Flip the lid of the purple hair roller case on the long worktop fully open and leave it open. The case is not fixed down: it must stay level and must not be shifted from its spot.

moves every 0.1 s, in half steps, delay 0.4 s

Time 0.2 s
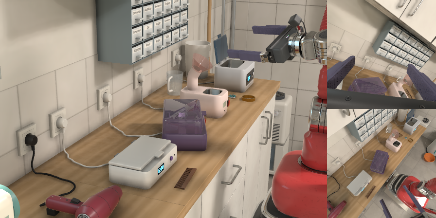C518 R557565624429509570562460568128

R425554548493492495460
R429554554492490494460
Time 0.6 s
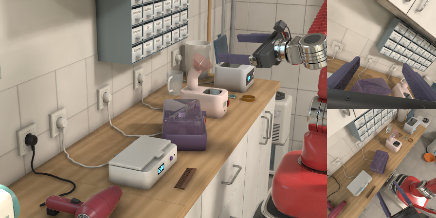C518 R547572630427512568559461571099

R445554572490484493460
R453552574488482493460
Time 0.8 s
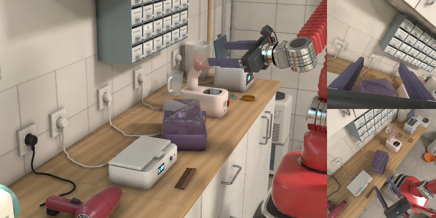C518 R539578635426515565557462573081

R460550574488482493460
R469546574488482493460
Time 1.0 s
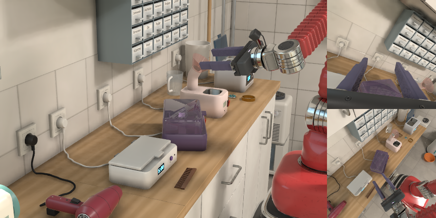C518 R532584642423519561552463577063

R477544569487482490500
R485540565486484492500
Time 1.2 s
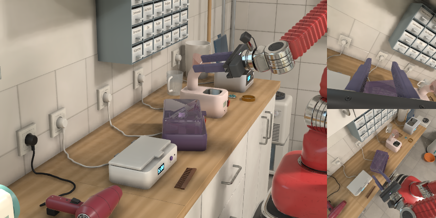C518 R526590650421523556547465581045

R492540564486484492500
R499540563487486490500
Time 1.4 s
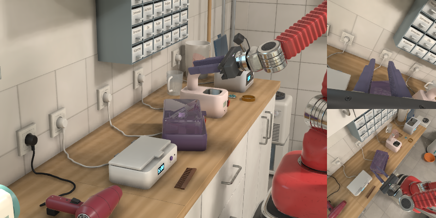C518 R522596658418528550541468585027

R505538561487486490500
R512540557488486488500
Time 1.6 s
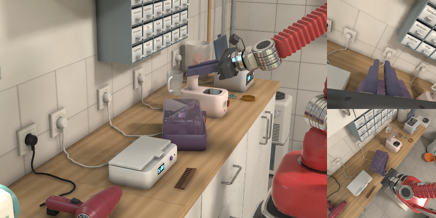C518 R520601665416533543535471589009

R524544556487486486500
R526540552487488486500
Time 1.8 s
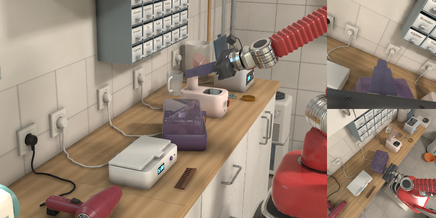C518 R519605672415537537529475592000

R528536542487490486500
R532536533488492486500
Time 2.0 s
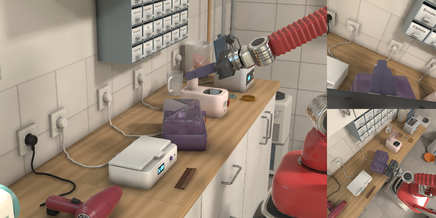C518 R519609678415542530523478595000

R536536528491494485500
R536534528491494485500
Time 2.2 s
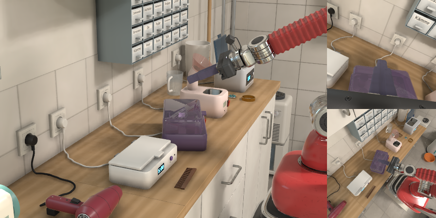C518 R522614683415548524517482597000

R550546530487492479500
R569560532485490474500
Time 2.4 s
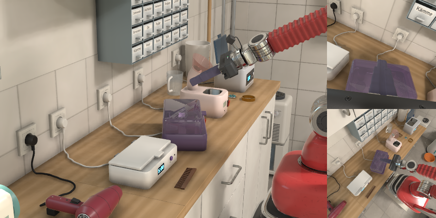C518 R525618687417553518513486598000

R581568528484488471500
R579568523486488472500
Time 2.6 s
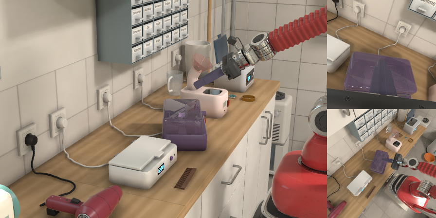C518 R529621690419557514510489599000

R563556516488492477500
R544540510492494483500
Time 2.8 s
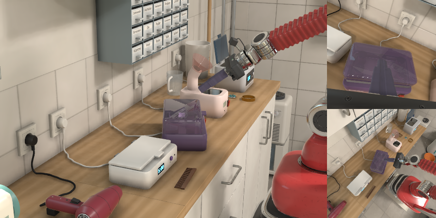C518 R535627693424564508505494600000

R523520503
R508506501500500496500
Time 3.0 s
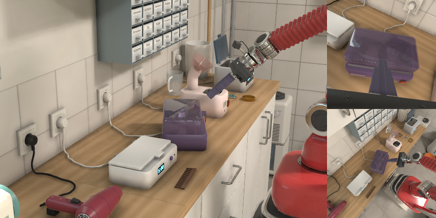C518 R544634696430571500500500600000

hold
hold
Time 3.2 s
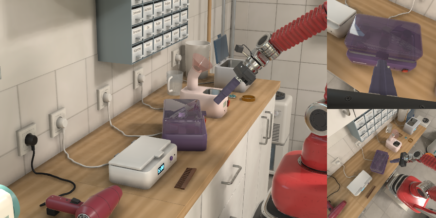C518 R550639697435576496498504600000

hold
hold
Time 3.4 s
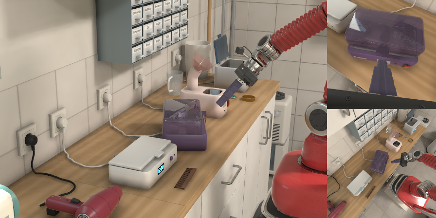C518 R551641697437577494497505600000

hold
R500496500
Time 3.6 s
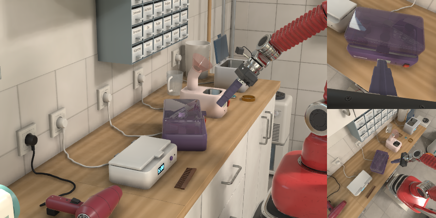C518 R552641697437578494497505600000

hold
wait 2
R494512499501498498500
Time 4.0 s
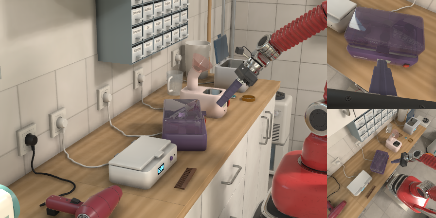C518 R551641697437578495497505600000

R488526497499498497500
R484540497497498497500
R482544497497498497500
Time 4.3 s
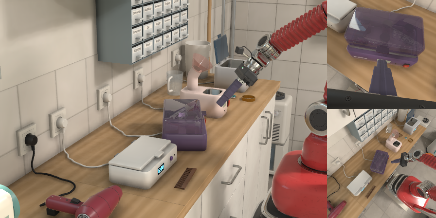C518 R551641697437578495497505600000

R479542498497498497500
R480536496
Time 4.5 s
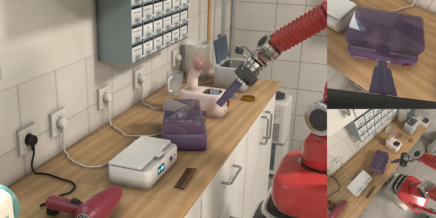C518 R551642697438578494497505600000

R478528500498500499500
R477520499
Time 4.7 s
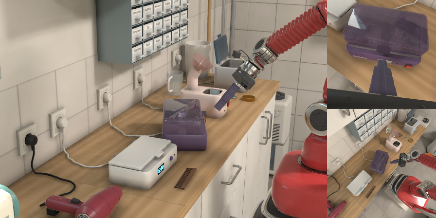C518 R549646697439579493496506600000

R476510501
R478502500
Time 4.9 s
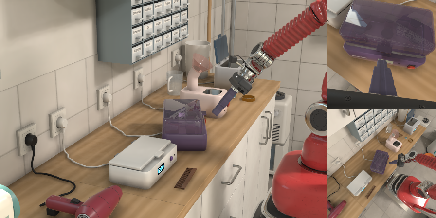C518 R547651696440579492495507600000

R485490500
R489480500
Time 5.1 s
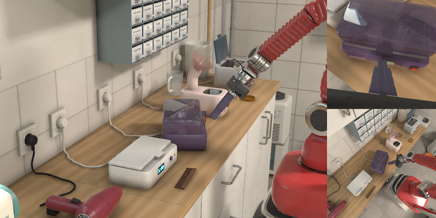C518 R545654696440580491495507600000

R496476500501500503500
R496474500
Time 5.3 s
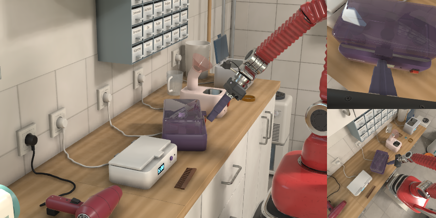C518 R542656696440580491495508600000

R496468500501502503500
R491460501501502503500
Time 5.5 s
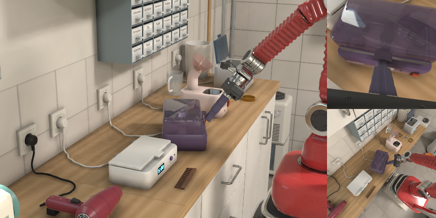C518 R541656696440580491495508600000

R485450500500500504500
R477440499502500505500
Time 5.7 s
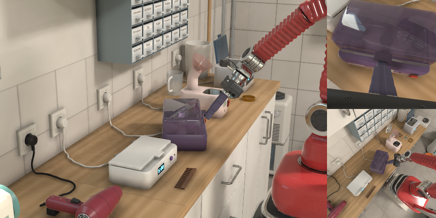C518 R540653696440579491495507600000

R468436499502502505500
R459434500502502505500
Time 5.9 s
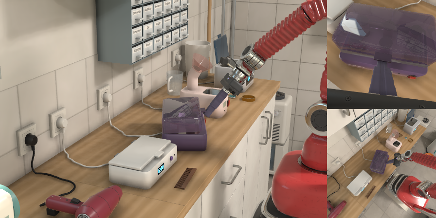C518 R539650696439579492496507600000

R452436501500502504500
R445440501500500504500
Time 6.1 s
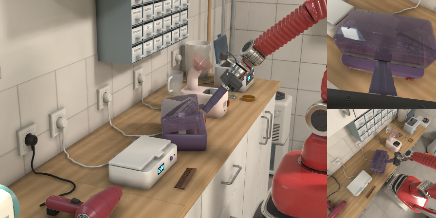C518 R538645697438578492496507600000

R441446501499500506500
R436452501501502507500
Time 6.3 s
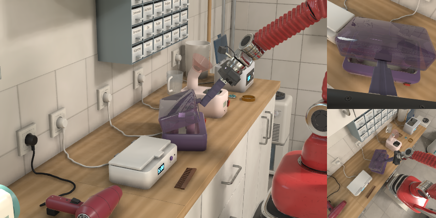C518 R535639696437577493496505600000

R435456500
R433458500500500504500
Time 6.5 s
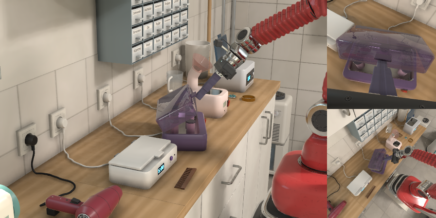C518 R530632697436576494497505600000

R430466501500500504500
R428472502500500504500
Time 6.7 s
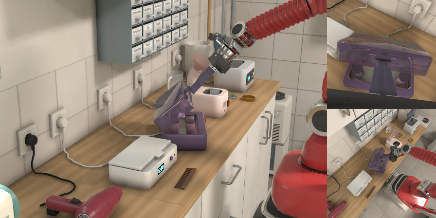C518 R523627697435575494497505600000

R429480502500500504500
R435486500500500504500
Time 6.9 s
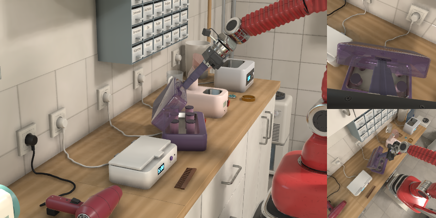C518 R516623697433574495498504600000

R445494501500500504500
R454498500
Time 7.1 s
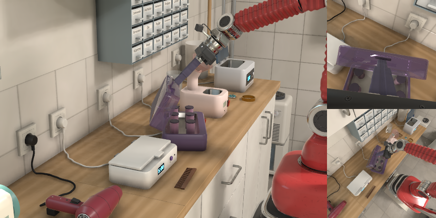C518 R509619697433574495498504600000

R463500500
R468500499
